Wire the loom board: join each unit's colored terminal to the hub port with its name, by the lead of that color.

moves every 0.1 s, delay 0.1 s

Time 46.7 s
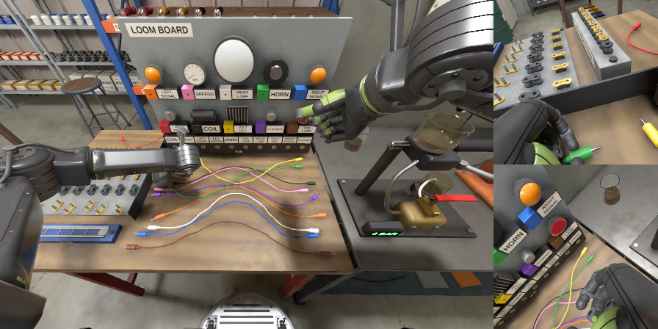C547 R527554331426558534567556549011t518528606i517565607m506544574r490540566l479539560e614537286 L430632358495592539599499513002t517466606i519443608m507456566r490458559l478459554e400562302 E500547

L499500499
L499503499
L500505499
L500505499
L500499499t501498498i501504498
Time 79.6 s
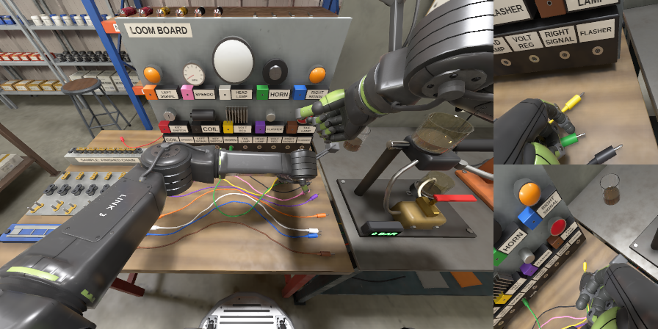C547 R527554331426558534567556549011t518528606i517565607m506544574r490540566l479539560e614537286 L544627348538592497536482408042t515493620i515416619m507456575r490460566l479461560e459569313 E500547

L498493503t501490488i501509492
L496496506502498501500t501492494i501509498
L494500511504496501500t501490498i501506499
L492502513505496501500i501505500
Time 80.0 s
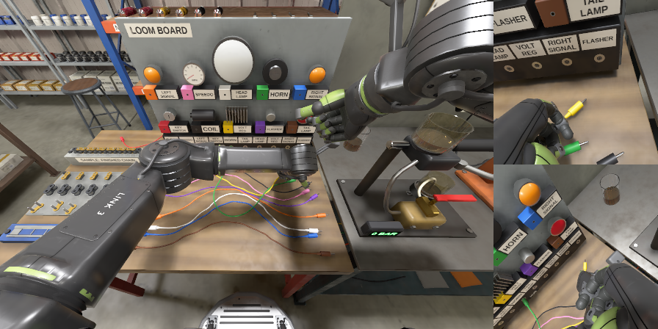C547 R527554331426558534567556549011t518528606i517565607m506544574r490540566l479539560e614537286 L543626351537593499538484409021t516479607i517430608m507456575r490460566l479461560e459568313 E500547

L491502514505496501500t500500499i500501500e500506499
L492502514505496501500i501503499m500500498r500500498l500500498e500512497
L492502514505496500500t501500500i500502500m499500500r499500500l500501500e500513497
L492501514505496500500t501497500i500502500l500500501e501508498
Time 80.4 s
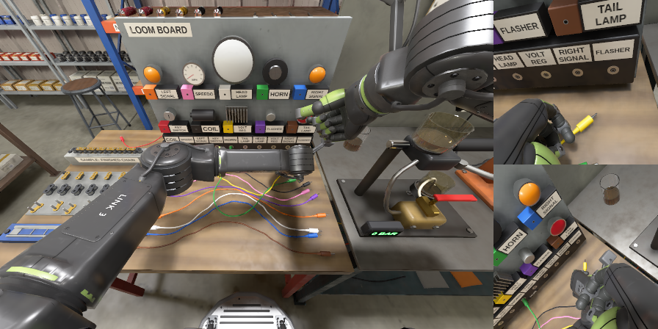C547 R527554331426558534567556549011t518528606i517565607m506544574r490540566l479539560e614537286 L540627357536593508543491410017t517476606i518433607m507456574r490460565l479461559e459571313 E500547

L492502514506496501500t501496500m500500501r500500501l500500501
L492502514506496501500t500499500i500502500
L493502513505496501500t500498499i501504499m500500497r500500497l500500498
L495500507t499500500i500501500m500500499r500501500l501500500
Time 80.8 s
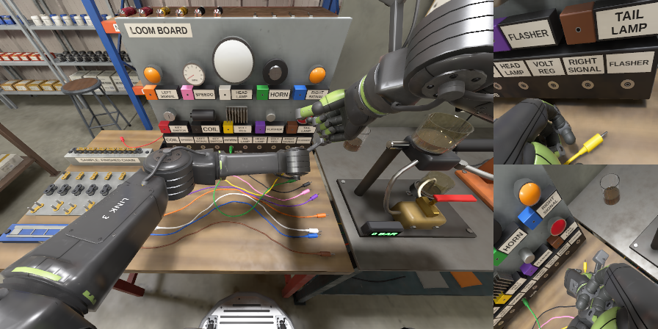C547 R527554331426558534567556549011t518528606i517565607m506544574r490540566l479539560e614537286 L537628365534592518549499413012t518473606i518435608m506456574r490460566l479461560e460572312 E500547

L497499501501499500500t500499500i500499500m500500501r500500501l500500501
Ll500500501
L499499499
R499499499
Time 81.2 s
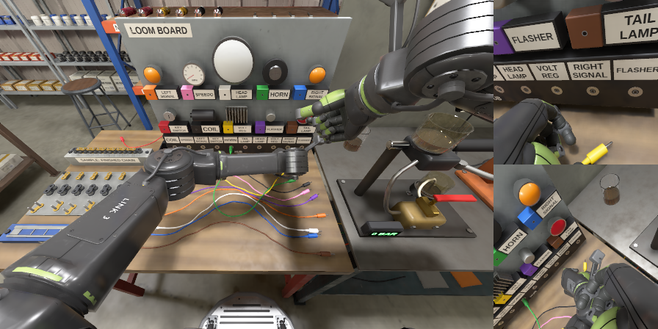C547 R527554331426558534567556549011t518528606i517565607m506544574r490540566l479539560e614537286 L536629366533592520550500413011t517471606i518435607m506456574r490460566l479461560e460572312 E500547

R504499501499500499500 L500498499500498500500
R510499503498500497500 L501498499500495500500
R516498503497501494500 L502498498500492500500
R520498502496501492500 L503498498500490500500
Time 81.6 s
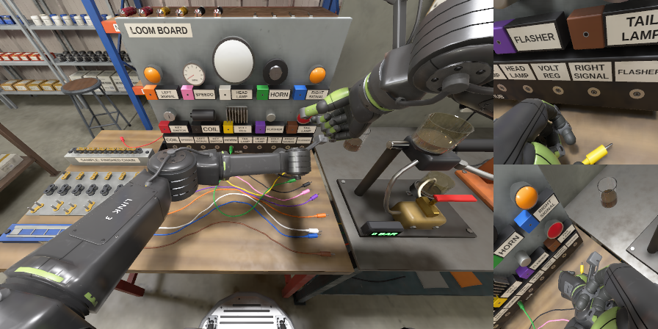C547 R531554332429562533569554547011t518528606i517565607m506544574r490540566l479539560e615537285 L537628366532592522556500417011t517471606i518435607m506456574r490460566l479461560e463572311 E500547

R523498503495501491500 L502498498500490500500
R525498504494501490500 L502498498500491500500
R523498505495502490500 L501499499500493500500
R519498504496501492500 L501499499500495500500
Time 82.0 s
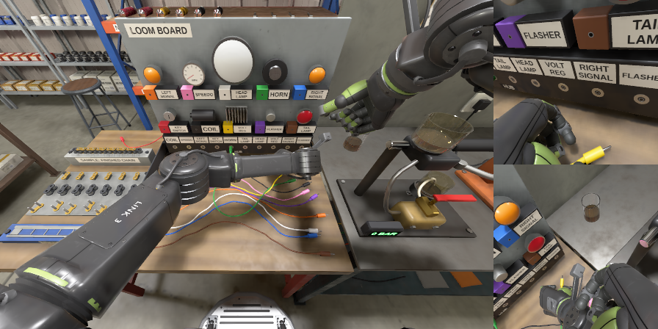C547 R542554334439574528577548542011t518528606i517565607m506544574r490540566l479539560e615536283 L538628366529592526566500425011t517471606i518435607m506456574r490460566l479461560e468573310 E500547

R514499502497501494500
R510499501498501496500
R505498500
R501498500500500499500
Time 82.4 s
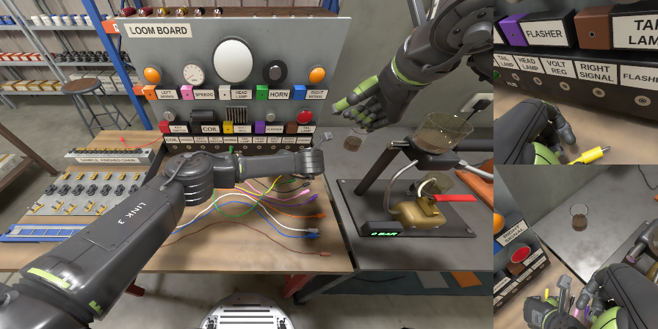C547 R548554335444578526580544540011t518528606i517565607m506544574r490540566l479539560e616536282 L538628366528592526568500426011t517471606i518435607m506456574r490460566l479461560e470573309 E500547

R499499499
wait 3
R497499499
hold
hold
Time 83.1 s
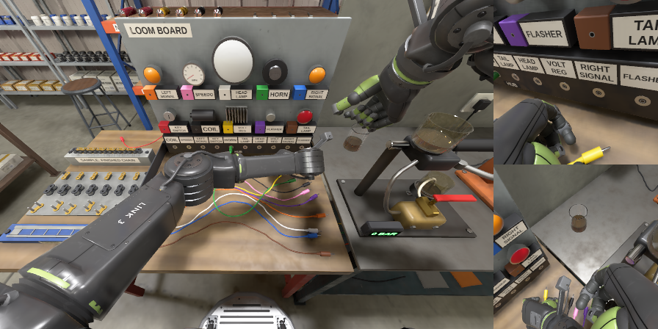C547 R547554336444578526580544540011t518528606i517565607m506544574r490540566l479539560e616536283 L538628366528592526568500426011t517471606i518435607m506456574r490460566l479461560e470573309 E500547

R498498498
hold
hold
R499499499 L499499500
L501500502
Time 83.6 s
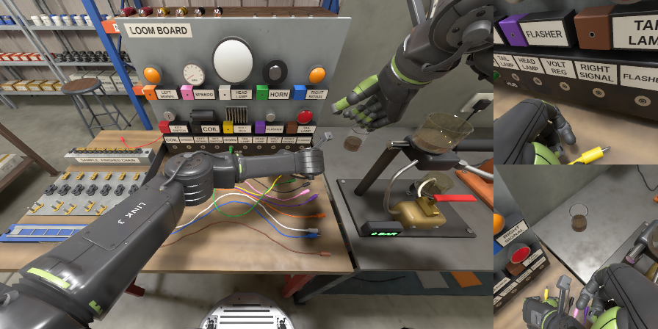C547 R547554335444578526580544540011t518528606i517565607m506544574r490540566l479539560e616536283 L538628366528592526568500426011t517471606i518435607m506456574r490460566l479461560e470573309 E500547

L502501503
L502502503
L501501503
L501501503
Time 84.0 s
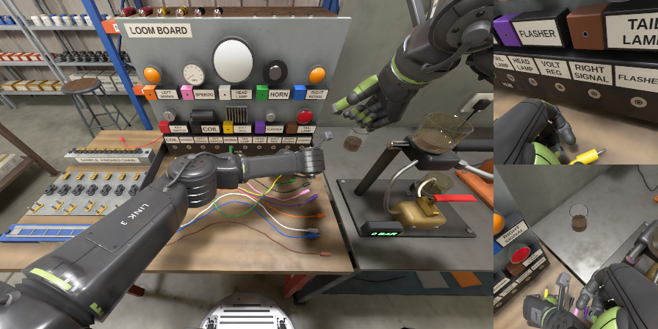C547 R547554335444578526580544540011t518528606i517565607m506544574r490540566l479539560e616536283 L539629368528592526568500426011t517471606i518435607m506456574r490460566l479461560e472573308 E500547

L501502502
L500503501
L500504499
L499504499
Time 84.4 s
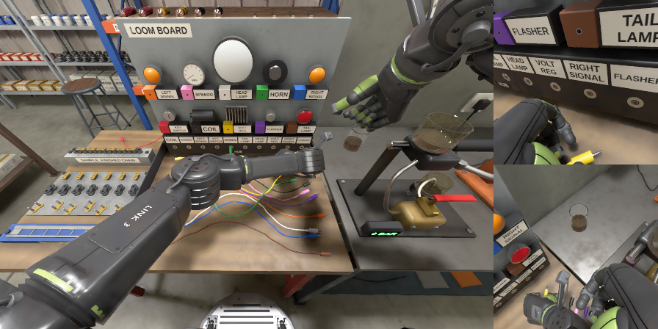C547 R547554335444578526580544540011t518528606i517565607m506544574r490540566l479539560e616536283 L540631369528592526568500426011t517471606i518435607m506456574r490460566l479461560e474574307 E500547

L498504499
L498504499
L499504499
L499504499
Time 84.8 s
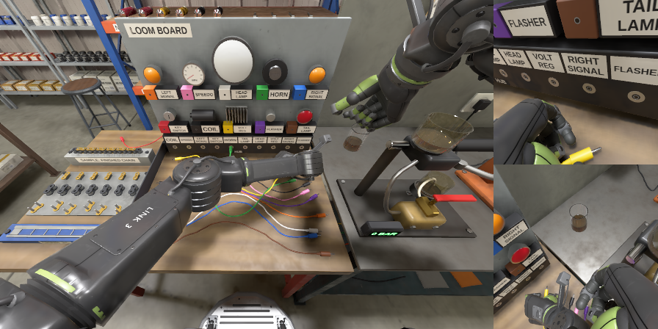C547 R547554335444578526580544540011t518528606i517565607m506544574r490540566l479539560e616536283 L540633369528592526568500426011t517471606i518435607m506456574r490460566l479461560e474575307 E500547

L499504499
L499504499
L499499499
Lt500500501
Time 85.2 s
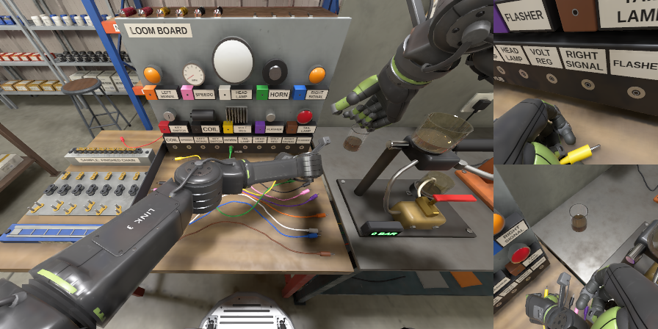C547 R547554336444578526580544540011t518528606i517565607m506544574r490540566l479539560e616536283 L540634369528592527568501426011t518471606i518435607m506456574r490460566l479461560e474575307 E500547

hold
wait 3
Lt500499500i500501500
L499499498t500495500i500504500
Li500504500
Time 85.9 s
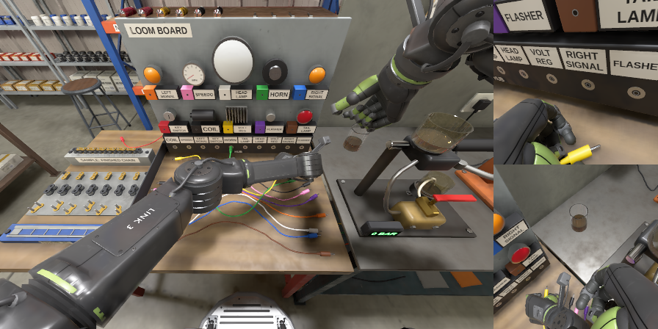C547 R547554336444578526580544540011t518528606i517565607m506544574r490540566l479539560e616536283 L540634369528592526568500426010t518471606i518435607m506456574r490460566l479461560e474575307 E500547

Li501505500
Li501505500
hold
L499500500t500503500i500505500
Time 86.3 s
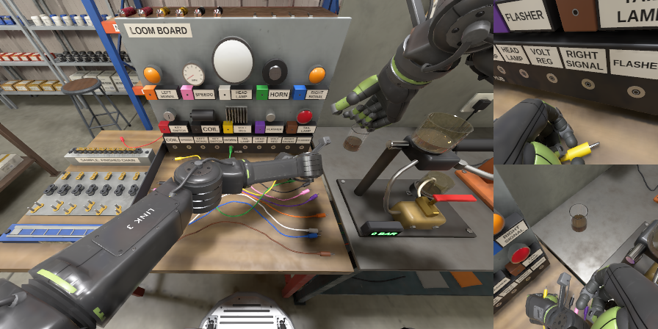C547 R547554336444578526580544540011t518528606i517565607m506544574r490540566l479539560e616536283 L540634369528592526568500426003t518466606i519441608m506456574r490460566l479461560e474575307 E500547

Lt500501499i500501499m500500499r500500499
Lt500497498i500502498m500500497r500500497l500500498
Lt500493498i500503498l501500497
Lt500495498m500500497r500500497
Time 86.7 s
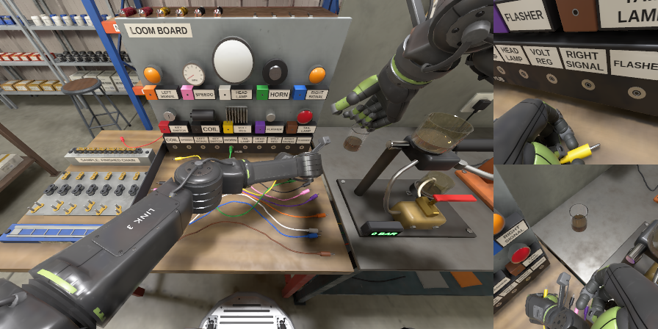C547 R547554336444578526580544540011t518528606i517565607m506544574r490540566l479539560e616536283 L540635369528592526568500426002t518466605i519443607m506456572r490460564l479461558e474575307 E500547

Lt501495499i501505499m500500497r500500497l501499497
L499500498i501505498m500500497r500500497
Lt500495498m500500497r500500497l500500498
Lt500494498i501506498m500500497r500500497l500500498
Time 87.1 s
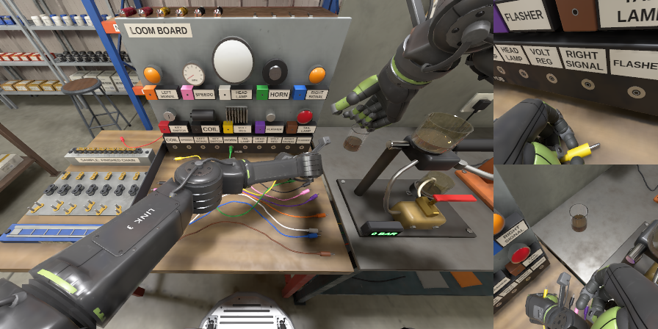C547 R547554336444578526580544540011t518528606i517565607m506544574r490540566l479539560e616536283 L540635369528592527568501426001t518466606i519443607m506456569r490460561l479460555e474575307 E500547

L499500499
Lm500500497r500499498l500499498
hold
L499496497t501490495i502510495m500499498
